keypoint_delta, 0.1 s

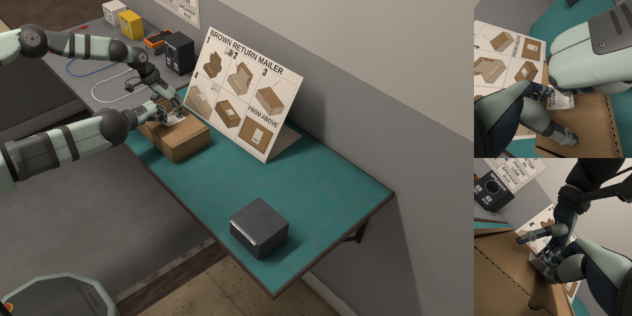R -243 909 1076, 48 77 41, 59 -64 49, 0, tips 13 31 105, 17 41 105, 3 43 105, -10 38 101. L -239 918 1119, -15 99 3, -98 -16 15, 81, tips 12 10 103, 18 -89 104, 4 -89 105, -11 -90 102. Base. Camera 1868, 0 72 70, 100 -1 0

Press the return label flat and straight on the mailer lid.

R500500500t500500500i500502501m500501500r500502500 L500503501502499498493500500t500500500i500501501m499497500r500500500 B500500500
